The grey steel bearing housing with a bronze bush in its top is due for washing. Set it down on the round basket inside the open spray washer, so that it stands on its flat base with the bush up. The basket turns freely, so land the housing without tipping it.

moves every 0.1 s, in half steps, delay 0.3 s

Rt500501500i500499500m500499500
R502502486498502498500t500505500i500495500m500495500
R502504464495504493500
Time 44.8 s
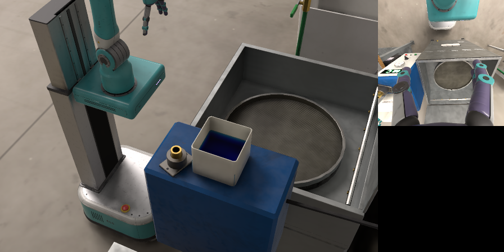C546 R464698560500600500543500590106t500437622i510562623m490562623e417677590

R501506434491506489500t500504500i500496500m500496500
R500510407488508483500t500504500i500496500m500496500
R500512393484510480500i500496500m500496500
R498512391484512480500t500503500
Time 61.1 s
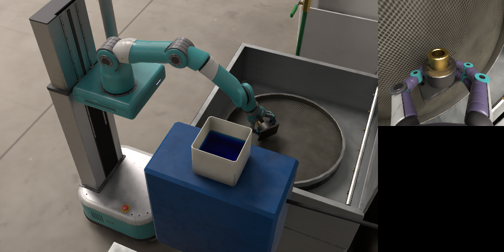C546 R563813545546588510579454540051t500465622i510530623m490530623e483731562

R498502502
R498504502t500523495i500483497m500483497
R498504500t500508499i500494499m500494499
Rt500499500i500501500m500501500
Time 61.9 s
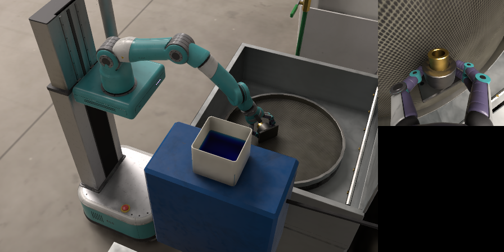C546 R563816545550587502577455545055t500462622i510532623m490532623e484729564

Rt500493500i500510500
Rt500496500m500508500
hold
R500500500498500500500
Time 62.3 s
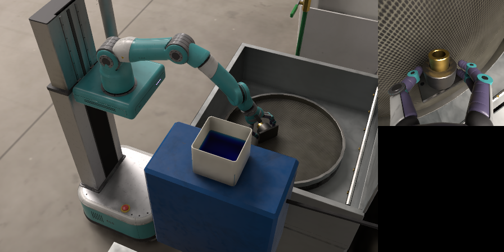C546 R562816546550587502577455545068t500457622i510539624m490539623e484729564

R500500500494502501500
R500498502488502503500
R500498504479504506500
R500500504475506507500
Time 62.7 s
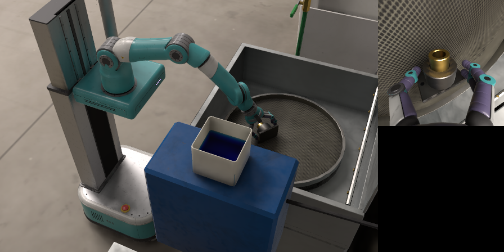C546 R562816545550587501577455545074t500455622i510543623m490544623e484729564

R500500504473506509500
R500498504471506509500
R502498502469506507500
R502500502471506507500
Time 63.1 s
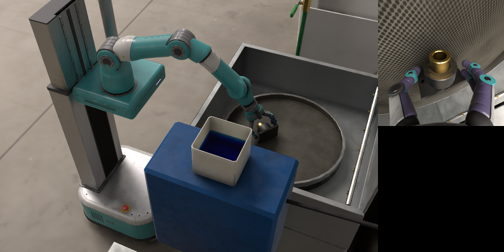C546 R562816546545588484581468549074t500455622i510544623m490544623e485728570

R502502500471506509500
R502502500471506509500
R502502500469506507500
R502502500471506507500
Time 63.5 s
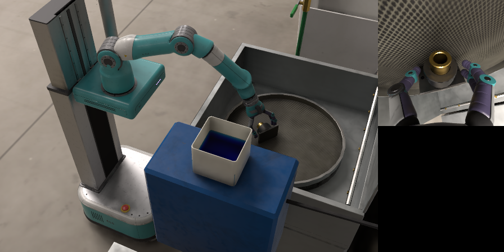C546 R562816546540585466584481551074t500455622i510544623m490544623e487729575

R502502500475504505500
R502502500483502504500
R500500500490502503500
hold
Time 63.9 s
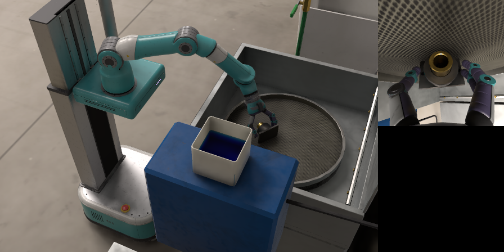C546 R563817546534577446586497550074t500455622i510544623m490544623e490735582

hold
hold
Rt500510500i500492500m500492500
Rt500514500i500488500m500488500
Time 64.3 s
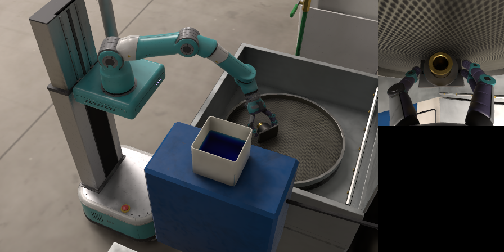C546 R563817546533575442587500550074t500455622i510544623m490544623e490736583

Rt500512500i500488500m500488500
Ri500488500m500488500
Rt500495500i500499500m500499500
Rt500507499i500493499m500493499
Rt500519496i500486497m500486497
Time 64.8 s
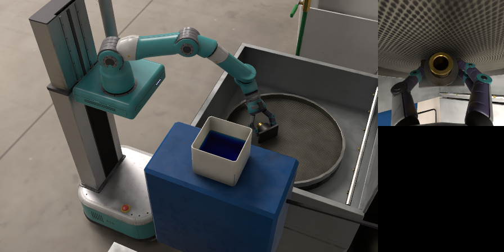C546 R562817546533575442587500550054t500465623i510534623m490534623e490736583

Rt500525494i500480495m500480495
R500494498t500522495
R500486500500498500500t500528492i500475494m500475494
R504474498498490498500
R508466497495480493500
R512464497493472493500
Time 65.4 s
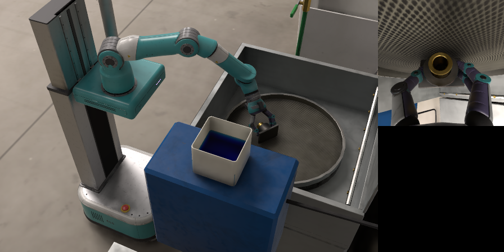C546 R563817546533575442587500550051t500466622i510531623m490531623e490736583

R517466496493470493500
R521470494493470493500i500474493m500485496
R525474495493470493500t500523493i500470492m500487497
R531480491493472493500t500507499i500489498m500496501
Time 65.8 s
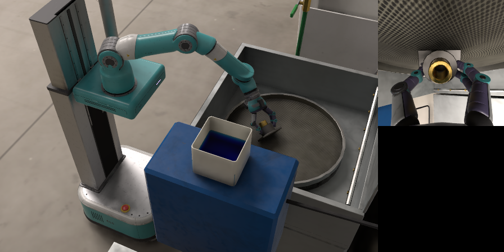C546 R565812545542572445580499560047t500467622i510531623m490525623e488731582

R536492488492474495500t500482507i500517505m500516505
R529498491488474501500
R517498496490482503500i500517504
hold
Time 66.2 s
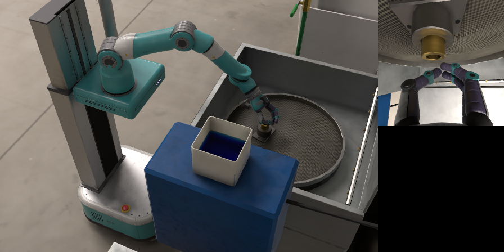C546 R571805544557566452565499576000t500494615i510504617m490507618e487727579

hold
R494500503t500498500i500502500m500502500
R485500506502504500500t500490500i500510500m500510500
R477500511504512502500t500482500i500518500m500518500
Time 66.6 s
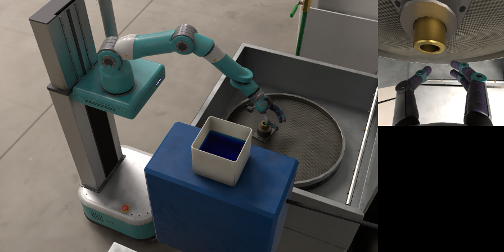C546 R575805543563564456555505584035t500475622i510524623m490524623e487729577

R472502513508520505500t500482500i500519500m500519500
R470508513511526505500
R470514513511528505500
R474520513509526505500
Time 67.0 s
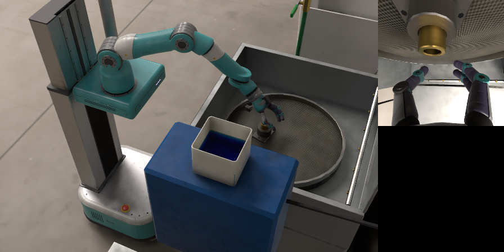C546 R572805544560565454558504581051t500466622i510532623m490532623e487727578

R479524512509522505500i500501500
R483530508506516505500
R487532505
R494530503
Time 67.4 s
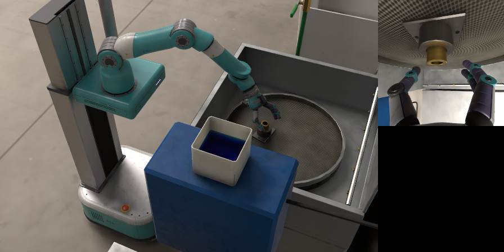C546 R566808546549571449572500569076t500455622i510545623m490545623e487726581

R496526502502500500500
R498520502
R498514500500500500500
R500508500
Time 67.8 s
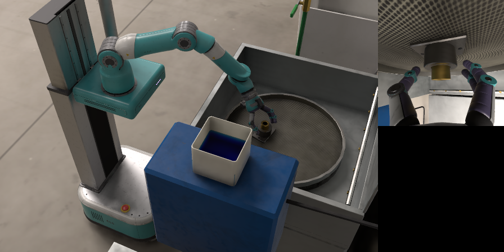C546 R563814548544573447577500564076t500454622i510545623m490545623e488730582

hold
R500500500
hold
Rt500505500i500495500m500496500
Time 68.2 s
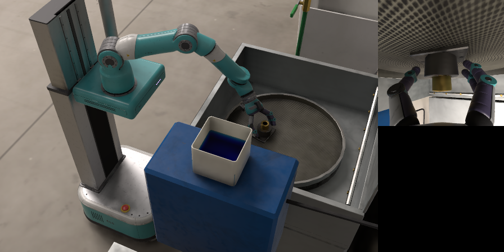C546 R563817548544573448577500564076t500454622i510545623m490545623e489732582

R498500502t500512500i500487500m500488500
R496500504
Rt500508500i500488500m500488500
R500498502t500504500i500489500m500488500
R500494500t500499500i500501500m500500499
R502488498t500503500i500494499m500494499
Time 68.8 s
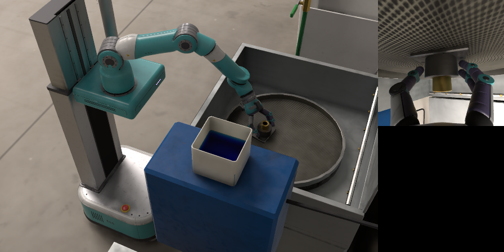C546 R562817548544573448577500564056t500464622i510535623m490535623e489731582

R507482495500498500500t500515497i500486497m500487497
R515478494500494500500t500525494i500478495m500480496
R525480489500492500500i500480496
R534482486500490500500t500529491i500475494m500480495
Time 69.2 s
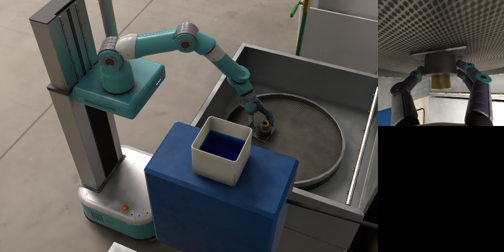C546 R563816548544573448577500564053t500464622i510533623m490532623e488731582

R536486484500490498500i500474494m500481495
R536490484500490498500t500527492i500473493m500480494
R530492487i500472493m500479494
R521496490498496500500
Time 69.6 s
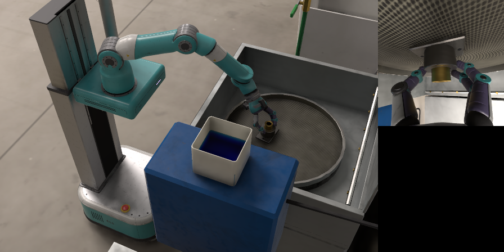C546 R567814546546574450573500568047t500467622i510532623m490525622e489732581

R511498495
hold
hold
hold
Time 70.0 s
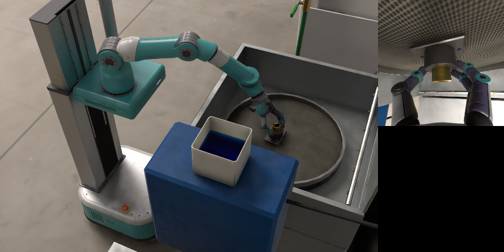C546 R574814543548573452570501571046t500467622i510532623m490525623e490739578

R498496500506500499500
R498498498510500499500
R498500496508500501500
R498500498506500501500
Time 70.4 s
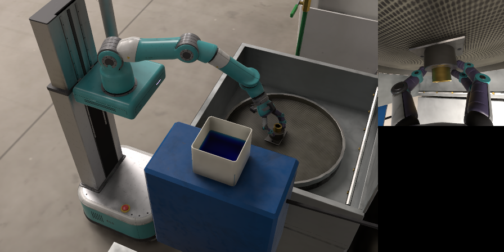C546 R575814543549574453570499572046t500467622i510532623m490525623e490739578

hold
hold
hold
R498494502500500500500
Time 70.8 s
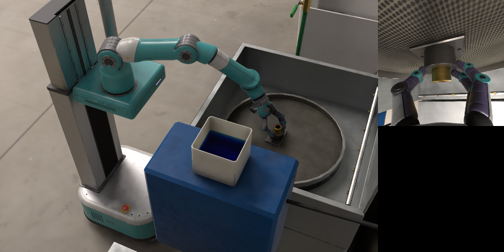C546 R574814542549576457570495571046t500467622i510532624m490525623e490739577

hold
hold
hold
R500500500t500517497i500483497m500487496
Rt500503500i500497500m500498500
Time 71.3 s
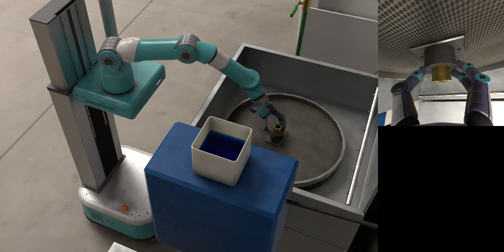C546 R574814542549576457570495571046t500467622i510532624m490525623e490739577

Rt500499500i500501500m500501500
Rt500498500i500502500m500503500
Rt500497500i500503500m500505500
Rt500494500i500506500m500510500
Rt500486500i500514499m500519500
Rt500489500i500512499m500518500
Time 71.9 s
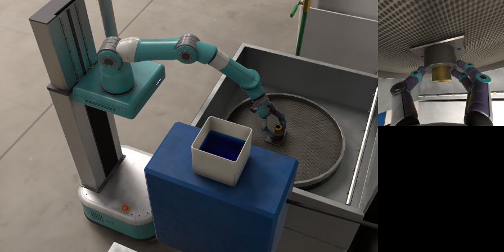C546 R575814542549576457570495571050t500465622i510534624m490525623e490739577

Ri500508499
hold
Ri500501500
hold
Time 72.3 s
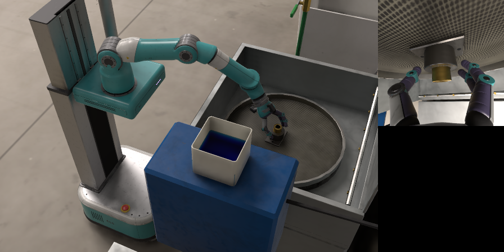C546 R574814543549576457570495571074t500454622i510544623m490541624e490739577

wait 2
R498496502
R493488505
R487474513
R480458520
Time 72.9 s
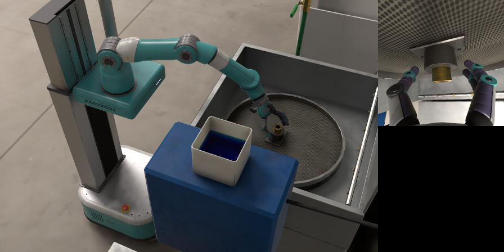C546 R574814542549576457570495571081t500452622i510547623m490547623e490739577

R473440525
R467422528
R464412530t500494500i500506500m500506500
R466406530t500485500i500514500m500515500
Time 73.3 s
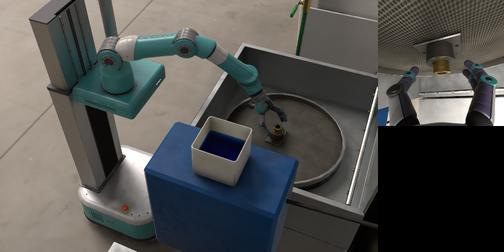C546 R572809545549576457570495572081t500452622i510547623m490547623e488732578

R469404529t500488501i500511501m500511501
R471402525i500509500m500509500
R476406519t500496500i500504500m500504500
R482416516
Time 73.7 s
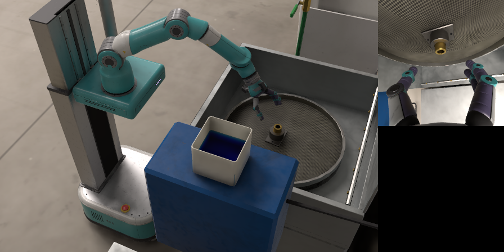C546 R564788552550576457570495572099t500443623i510557623m490557624e479710583

R488430513
R493446507
R496464504
hold
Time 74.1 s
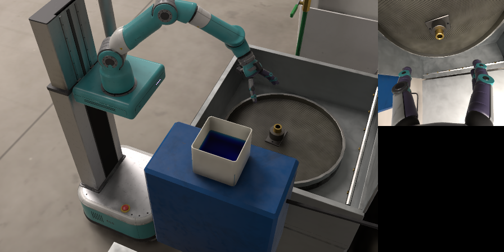C546 R559770556549576457570495572106t500437623i510563623m490563623e470700585

R500496500
hold
hold
hold
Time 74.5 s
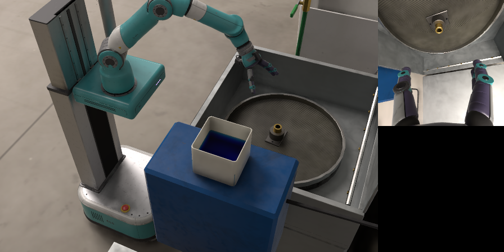C546 R558763556549576457570495572106t500436622i510563623m490563623e469698585

hold
R500502500
hold
hold
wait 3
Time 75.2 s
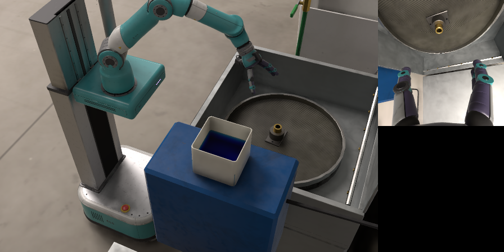C546 R558764556549576457570495571106t500436622i510563623m490563623e469698585

hold
hold
hold
hold
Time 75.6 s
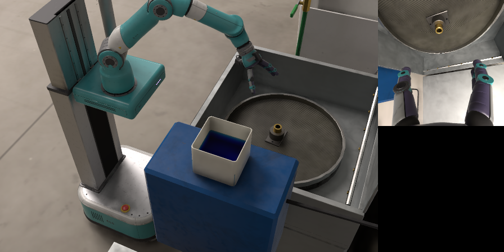C546 R558764556549576457570495571106t500436622i510563623m490563623e469698585

hold
hold
hold
hold
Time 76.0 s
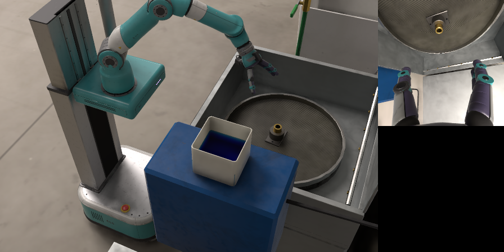C546 R558764556549576457570495571106t500436622i510563623m490563623e469698585

done
